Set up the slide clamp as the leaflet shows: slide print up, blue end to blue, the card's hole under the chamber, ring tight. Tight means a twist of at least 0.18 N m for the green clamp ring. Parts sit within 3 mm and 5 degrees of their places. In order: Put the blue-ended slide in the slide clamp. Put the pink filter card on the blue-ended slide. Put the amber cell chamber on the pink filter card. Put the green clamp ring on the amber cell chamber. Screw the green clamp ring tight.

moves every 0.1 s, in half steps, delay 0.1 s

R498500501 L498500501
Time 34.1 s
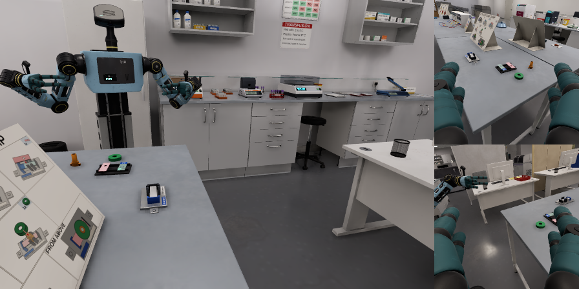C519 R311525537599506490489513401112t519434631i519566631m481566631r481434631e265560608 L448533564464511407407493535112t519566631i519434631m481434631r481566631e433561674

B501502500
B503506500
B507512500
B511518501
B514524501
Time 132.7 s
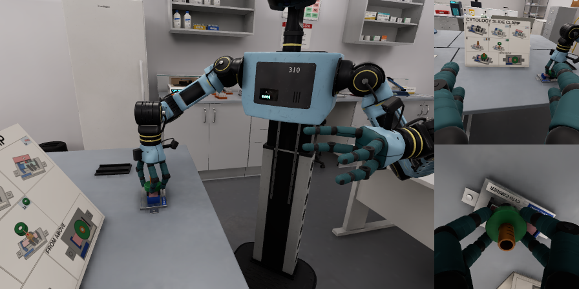C519 R454586415500600500568500427033t519474630i519524630m481526630r481474631e453542491 L551533353401511492491493599112t519566631i519434631m481434631r481566631e644561415

R501468502t500495500i500505500m500505500r500495500
R500442503t500490500i500511500m500510500r500490500
R498424507498500501500t500492501m500508500
R496416514495500504500t500495501r500495500
R493420526486500508500
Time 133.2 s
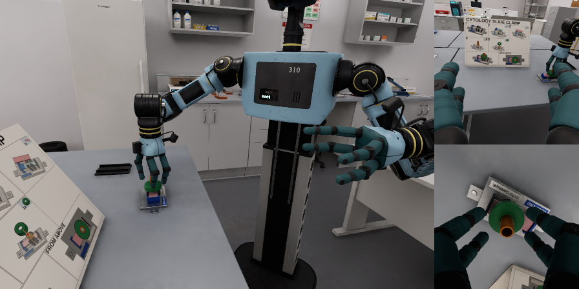C519 R454579416500600500569500428052t519465630i519533630m481534631r481466631e452540491 L551533353401511492491493599112t519566631i519434631m481434631r481566631e644561415

R489426537477500516500
R485432548469500519500i500500501
R483434555466500522500
R483438555468500521500
R486442550471498521500
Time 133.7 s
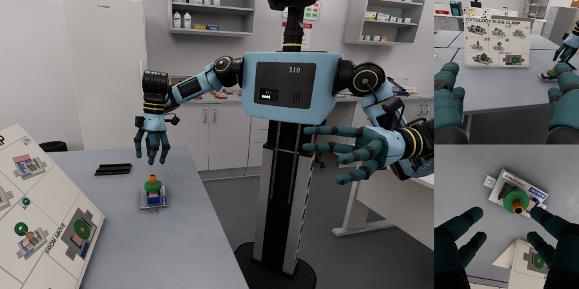C519 R451564422490598485569496428056t519464631i519536631m481536631r481464631e448533503 L551533353401511492491493599112t519566631i519434631m481434631r481566631e644561415

R491460533480498514500
R497476518
hold
hold
R501500502
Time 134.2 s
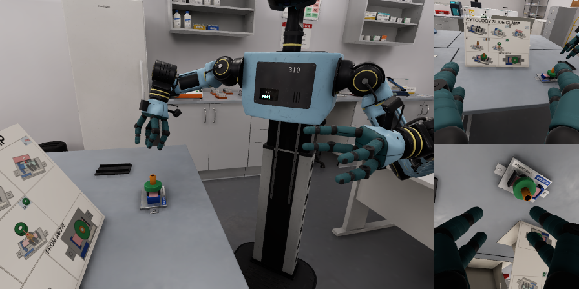C519 R449557428481594472570493429056t519464631i519536631m481536631r481464631e447523517 L551533353401511492491493599112t519566631i519434631m481434631r481566631e644561415

hold
hold
hold
hold
hold
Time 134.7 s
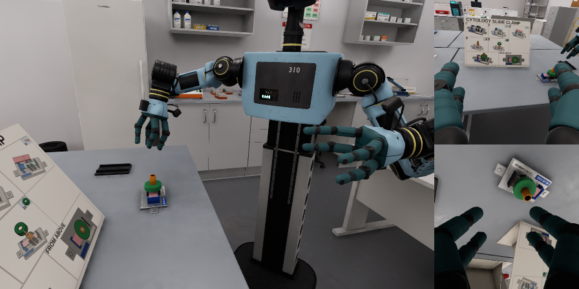C519 R449557428481594472570493429056t519464631i519536631m481536631r481464631e447523517 L551533353401511492491493599112t519566631i519434631m481434631r481566631e644561415

hold
hold
hold
hold
hold
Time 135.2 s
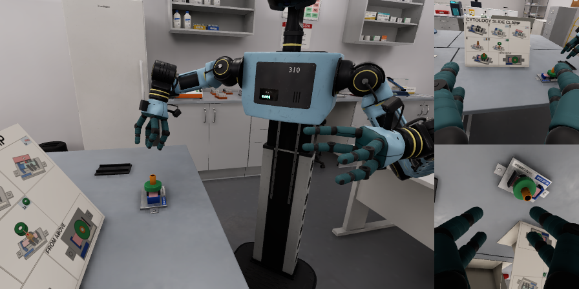C519 R449557428481594472570493429056t519464631i519536631m481536631r481464631e447523517 L551533353401511492491493599112t519566631i519434631m481434631r481566631e644561415

done
